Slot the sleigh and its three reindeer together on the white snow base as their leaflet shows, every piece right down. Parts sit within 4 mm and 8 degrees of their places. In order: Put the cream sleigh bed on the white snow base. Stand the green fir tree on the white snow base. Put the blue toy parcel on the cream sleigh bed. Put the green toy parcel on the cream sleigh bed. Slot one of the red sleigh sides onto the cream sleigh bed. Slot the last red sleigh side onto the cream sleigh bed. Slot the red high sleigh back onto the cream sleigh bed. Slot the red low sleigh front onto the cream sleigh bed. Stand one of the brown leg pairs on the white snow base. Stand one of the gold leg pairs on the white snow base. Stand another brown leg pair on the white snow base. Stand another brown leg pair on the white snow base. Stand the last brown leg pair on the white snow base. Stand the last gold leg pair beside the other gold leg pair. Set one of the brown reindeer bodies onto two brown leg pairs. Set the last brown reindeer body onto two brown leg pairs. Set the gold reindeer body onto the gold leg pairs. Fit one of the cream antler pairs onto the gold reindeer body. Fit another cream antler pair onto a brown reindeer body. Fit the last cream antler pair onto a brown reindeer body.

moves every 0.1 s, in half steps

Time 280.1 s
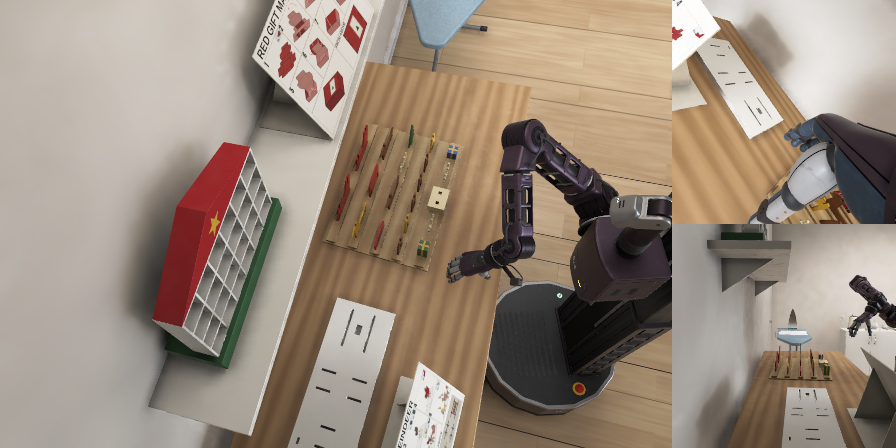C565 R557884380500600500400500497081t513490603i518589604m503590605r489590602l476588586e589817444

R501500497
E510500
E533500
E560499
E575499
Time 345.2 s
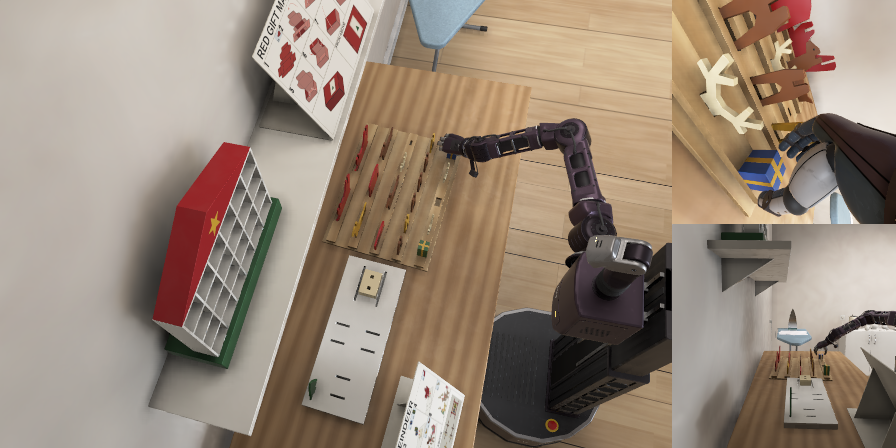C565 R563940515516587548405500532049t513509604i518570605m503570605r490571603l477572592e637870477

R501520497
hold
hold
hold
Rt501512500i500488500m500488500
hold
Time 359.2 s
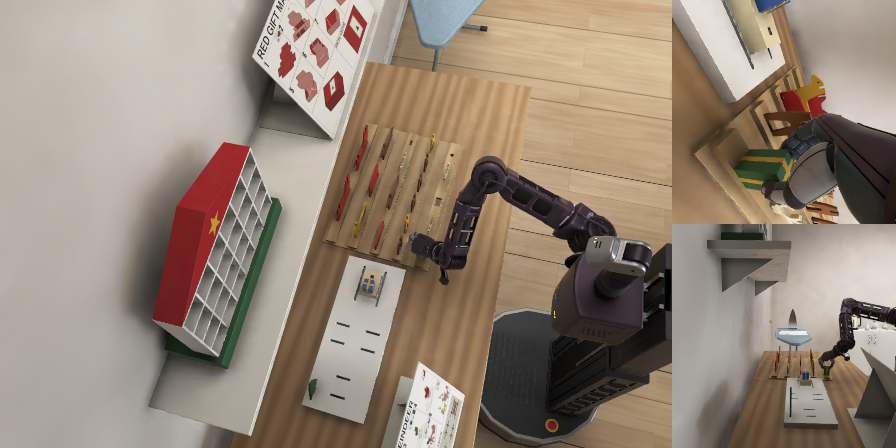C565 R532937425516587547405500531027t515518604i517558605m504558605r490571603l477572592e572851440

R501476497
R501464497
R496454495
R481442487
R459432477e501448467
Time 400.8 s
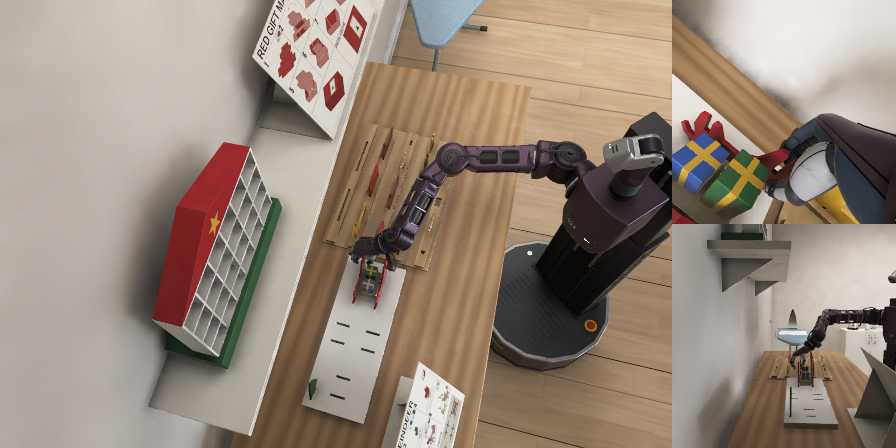C565 R485929412491599493403493522023t512521605i517557605m504557605r490558603l477559592e551868462

R504440506t501500500
R508444534500502498500
R512454567502502498500e512470565
R514474599504504496500e519480585
R517492615504504496500e526494595
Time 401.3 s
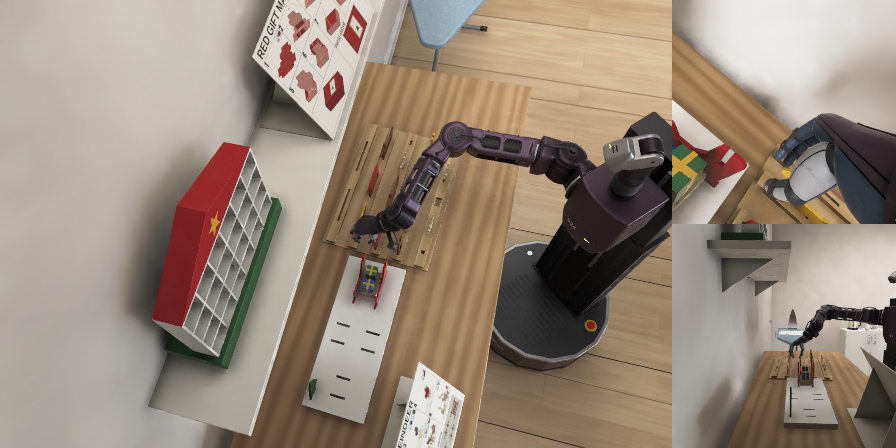C565 R487919427493600494403494524023t513521605i517557605m504557605r490558603l477559592e554861475

R518504623504506496500e532504596
R520508625504506494500e538508594
R520508623504504494500e541506586
R520508623504504496500
R518508623504504496500
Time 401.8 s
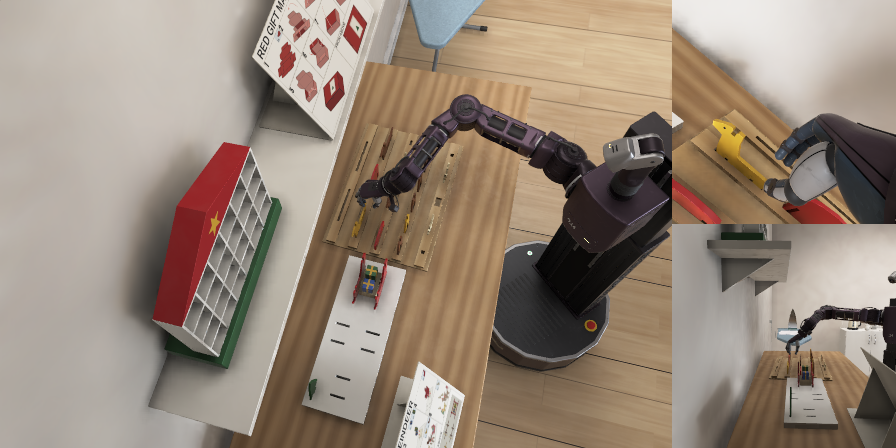C565 R491921459496600497404497527023t513521605i517557605m504557605r490558603l477559592e563862498

R518508623504506496500
R517508615504506496500
R517508605504504496500
R513506583
R510502562502502498500
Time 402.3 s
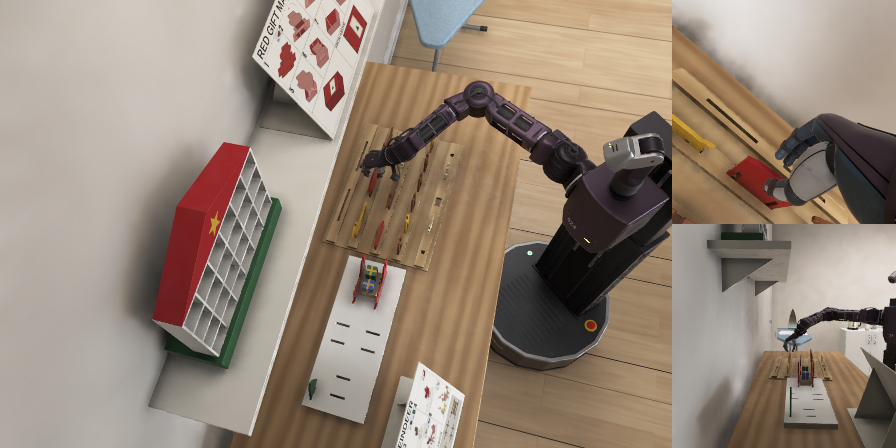C565 R495923486500600499405500530023t513521605i517557605m504557605r490558603l477559592e575867512

R506500534502502498500
hold
R500500500
hold
hold
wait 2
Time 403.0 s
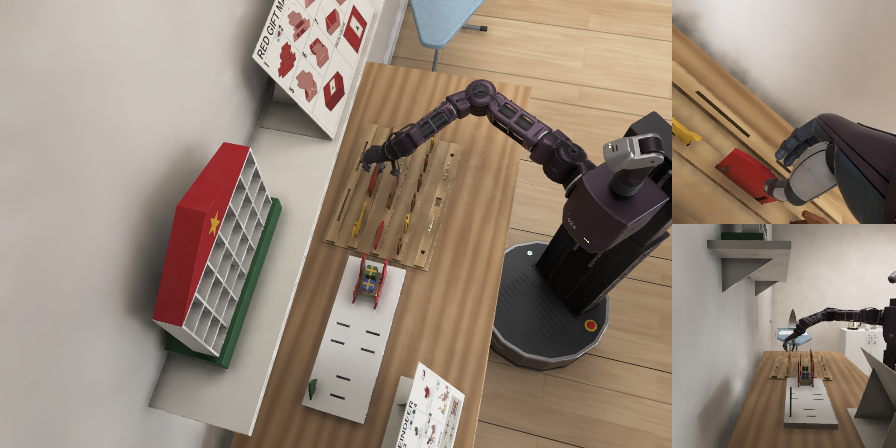C565 R495923489501600500405501531023t513521605i517557605m504557605r490558603l477559592e577867514

R502498496
hold
R500500496
R500500498
hold
hold
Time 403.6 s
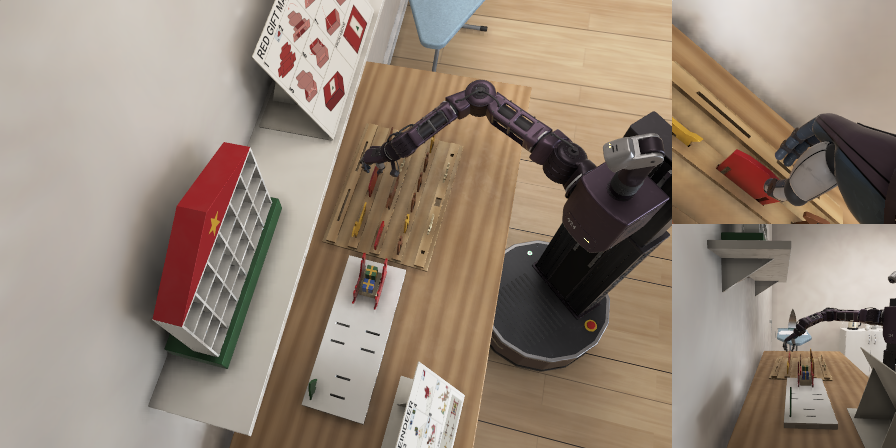C565 R495924489501600500405501531023t513521605i517557605m504557605r490558603l477559592e576867514

R502514498
R500532498
R500538498
R500532498
R502520498
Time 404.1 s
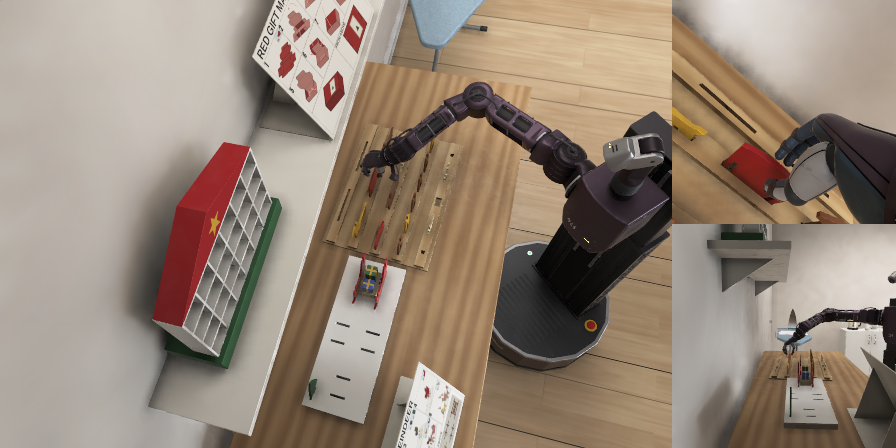C565 R495930489501600500405501531023t513521605i517557605m504557605r490558603l477559592e575868512

hold
hold
hold
Rt501511500i501492500m500492501
hold
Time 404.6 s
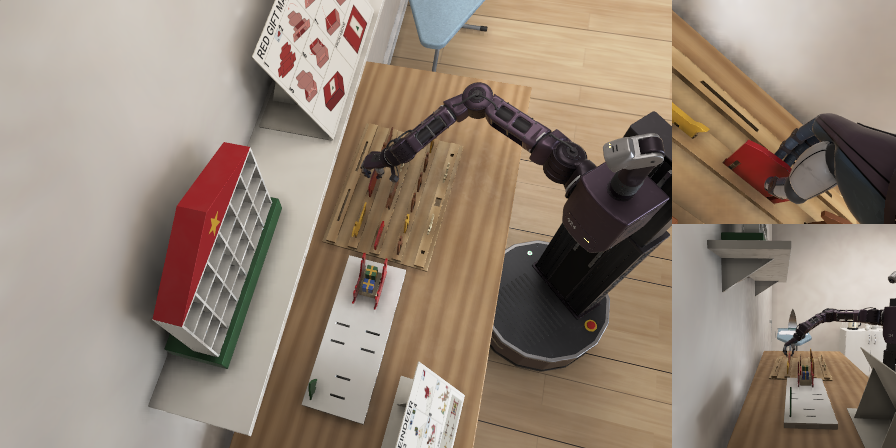C565 R495931489501600500405501531014t513526605i518553606m504553606r490558603l477559592e575868512

Ri500492500m500491500
Ri499494500m500494500
Rt500502500
Rt499503499m500496499
Rt499505498i500496498m500496498
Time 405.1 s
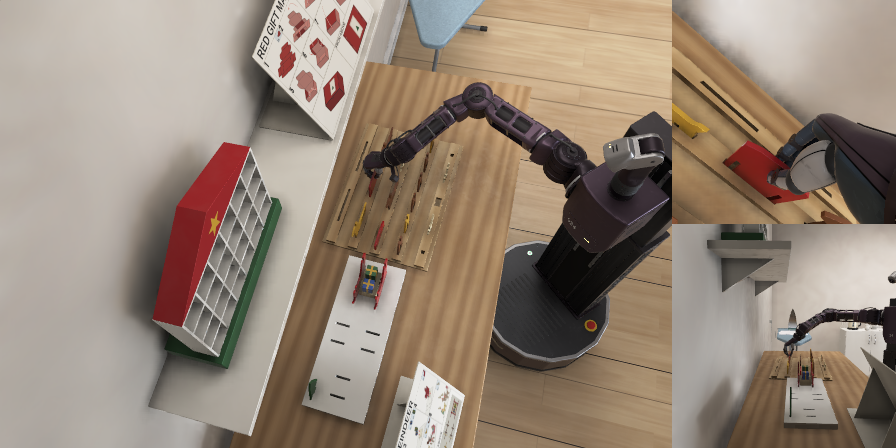C565 R495931489500600500405500531003t513531605i517547606m503546606r490558603l477559592e575868512

Rt499507497m500495497
Rt499509497i501497498m500495497
Rt499512496i501496498m500495497
Rt499514495i500495498
hold
hold
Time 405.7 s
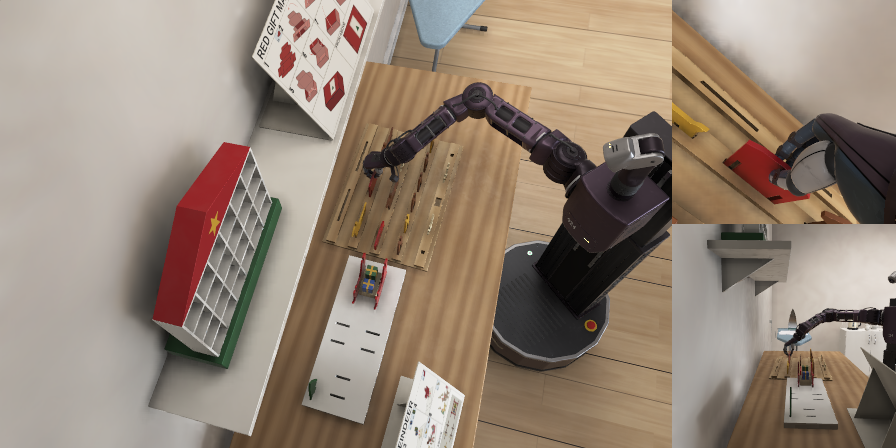C565 R495931489501600500405500531001t512532604i519546605m503546605r490558603l477559592e575868512

R502488500
R502476500
R502466496500498500500
R501460488500494500500
R500452468500482500500
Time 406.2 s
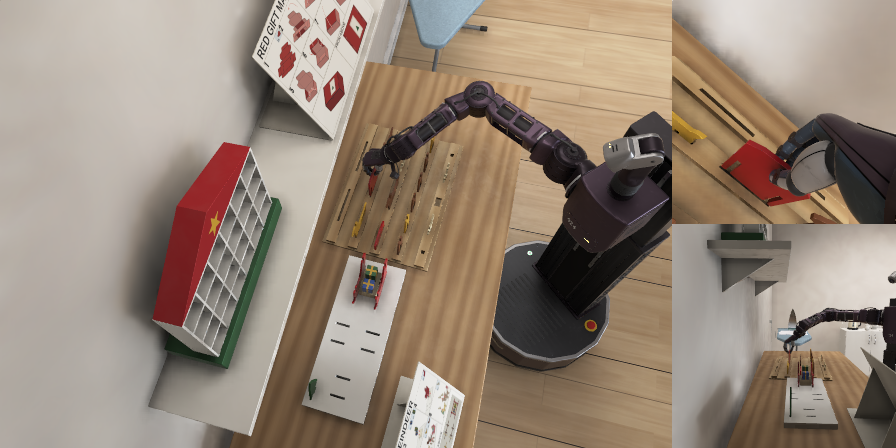C565 R495925488500600500404500529001t512532604i518547605m503546605r490558603l477559592e576868513

R500448444500468500500
R501446416500454500500
R499446396500442500500e478478475
R499450384500436500500e472474470
R499452382500434500500e468474462
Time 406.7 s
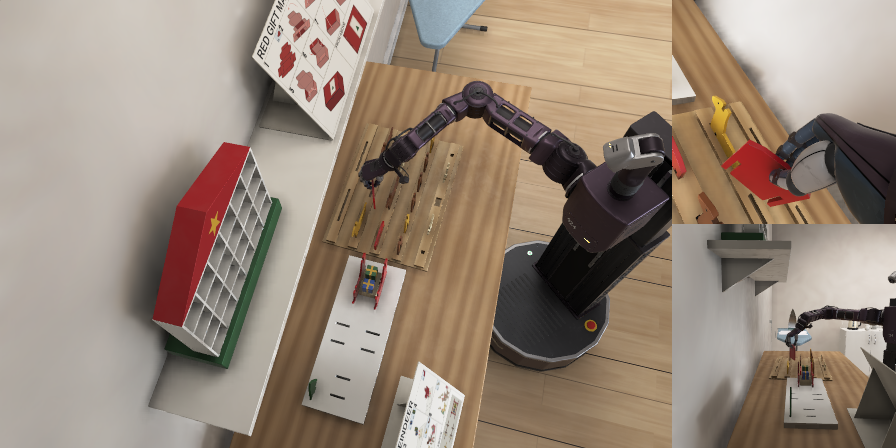C565 R494912467500600500401500488001t512532604i518547605m503546605r490558603l477559592e572863509

R499458382500432500500
R499458382500432500500
R500458380500432500500
R500458380500432500500
R500460380498432500500
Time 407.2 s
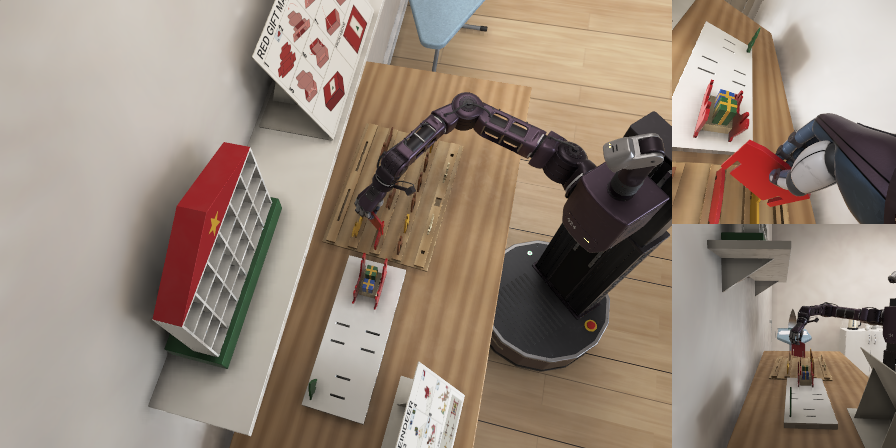C565 R493902436500600501425501434001t512532604i518547605m503546605r490558603l477559592e562858494

R501464382500432500500
R499474390500436500500
R500488402500442500500e469500394
R502510432498460500500
R504524462500478502500
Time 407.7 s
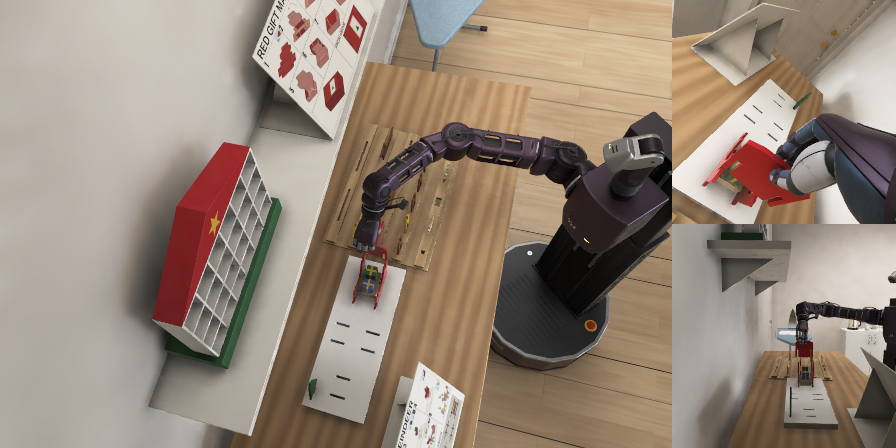C565 R493898410501600501468501405001t512532604i518547605m503546605r490558603l477559592e553858469

R503520488500492502500
hold
hold
hold
hold
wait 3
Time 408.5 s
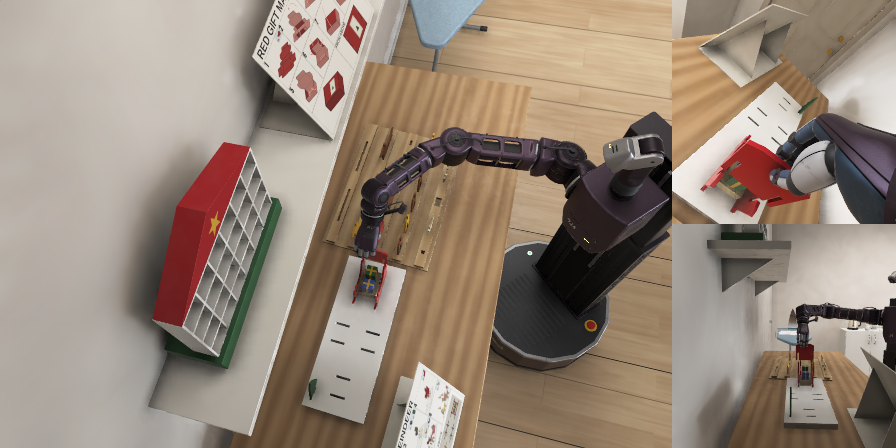C565 R493900409500600501471501404001t512532604i518547605m503546605r490558603l477559592e552859468

R506508502496498500500
R508518501494496502500
R506526502
R504526500498498500500
R504528498
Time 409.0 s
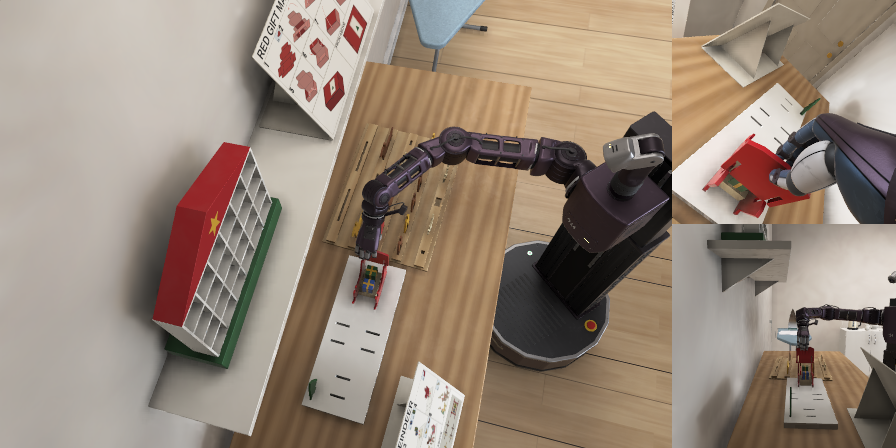C565 R493905409500600498473498404001t512532604i518547605m503546605r490558603l477559592e552862470

R504526498
R504524500
R502520500
R502512500
hold
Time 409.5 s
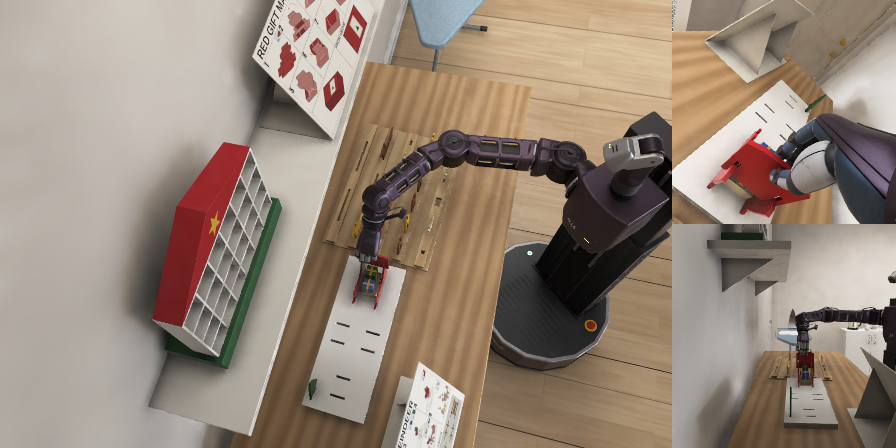C565 R493911409500600498473498404001t512532604i518547605m503546605r490558603l477559592e552866470

R504498500
R504498500
hold
hold
R502500498498500502500
hold
